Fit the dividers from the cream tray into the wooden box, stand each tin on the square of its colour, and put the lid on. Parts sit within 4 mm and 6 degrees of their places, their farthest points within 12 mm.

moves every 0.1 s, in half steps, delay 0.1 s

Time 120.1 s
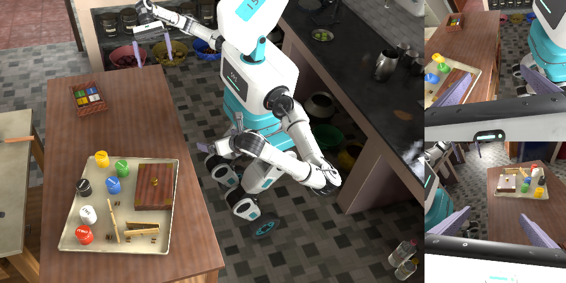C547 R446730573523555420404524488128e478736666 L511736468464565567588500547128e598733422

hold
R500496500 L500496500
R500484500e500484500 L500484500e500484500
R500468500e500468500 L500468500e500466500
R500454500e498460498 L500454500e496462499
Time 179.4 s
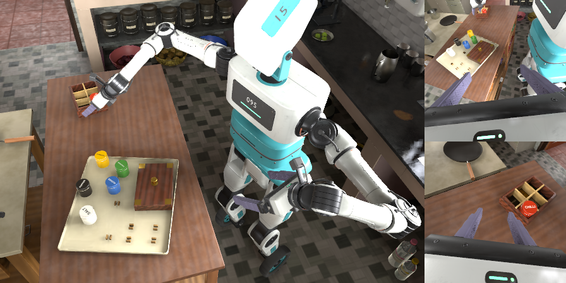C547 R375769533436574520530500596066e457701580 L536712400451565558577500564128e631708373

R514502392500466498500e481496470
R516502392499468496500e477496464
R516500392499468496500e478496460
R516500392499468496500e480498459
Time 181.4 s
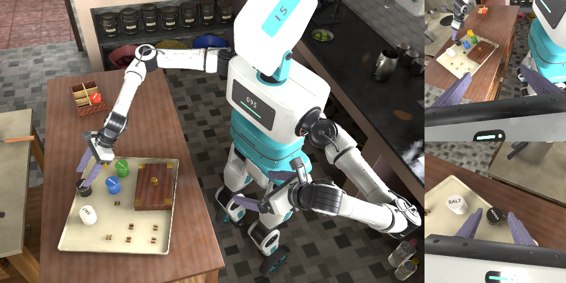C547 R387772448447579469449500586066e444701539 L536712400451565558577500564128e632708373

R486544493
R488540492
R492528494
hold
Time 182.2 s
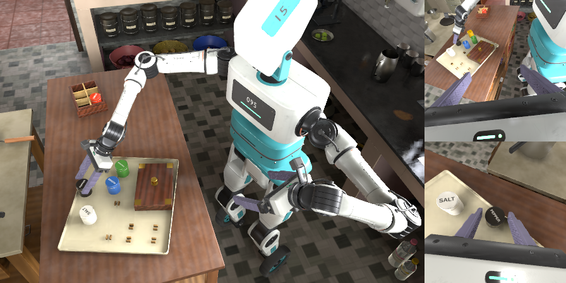C547 R385782447447579469449500586066e444706535 L536712400451565558577500564128e632708373

hold
R500500500
hold
hold
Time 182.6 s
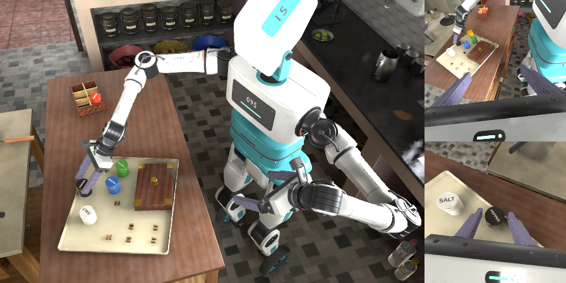C547 R384782447447578468449500586056e444706536 L536712400451565558577500564128e632708373

hold
hold
R500500500500500500495
R500488500
R500470500
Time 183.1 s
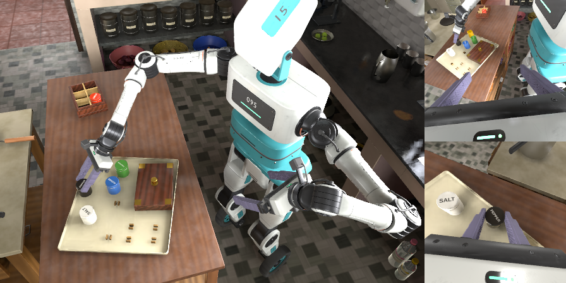C547 R385781447447579468449500586049e444706536 L536712400451565558577500564128e632708373

R499446504500502500500
R495424515500506500500e498462517
R490418535500510500500e500460527
R483432561500514500500e504464546
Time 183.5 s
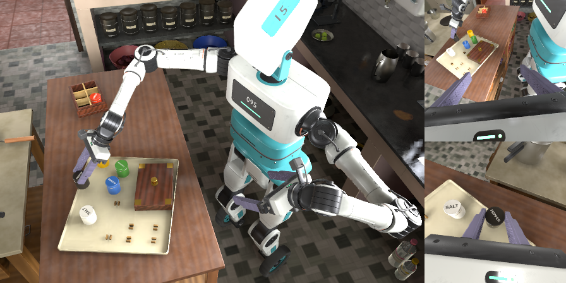C547 R383766451445578471452500588049e444698540 L536712400451565558577500564128e632708373

R478456583500516498500e507480558 Le500504500
R477478596502516498500e508496564
R476492600502518500500e513498565 Le500496500
R474500602500518500500e517498566
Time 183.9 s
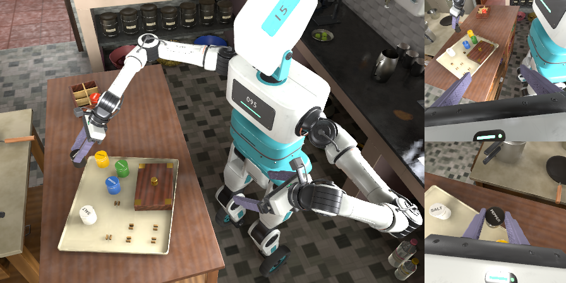C547 R378760471443579478464500593049e446696554 L536712400451565558577500564128e632708373

R474502600500518500500
R474500600500518500500
R476500602500516500500
R476500602502516500500
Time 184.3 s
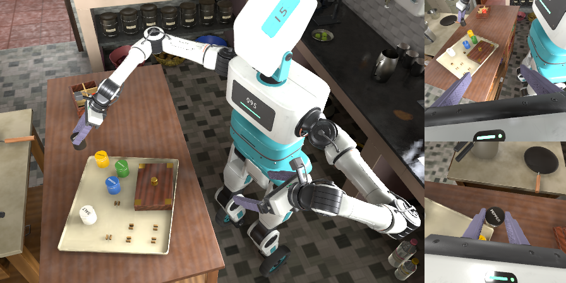C547 R373760494440579485477501597049e451697568 L536712400451565558577500564128e631709373

R476500600502518500500
R474500602500518500500
R474500602500518502500
R476500602500518502500e525498537
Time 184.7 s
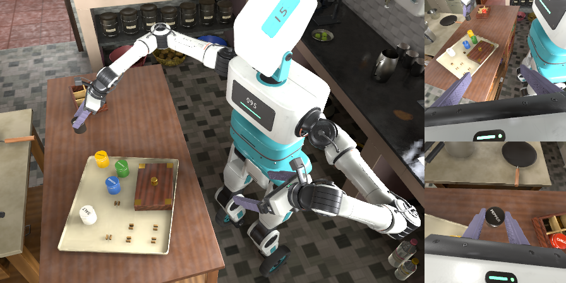C547 R367760516439579493490500599049e456698578 L536712400451565558577500564128e631709373

R476500602500516500500
R476498600500516500500
R476500602502518500500
R476500600502518500500
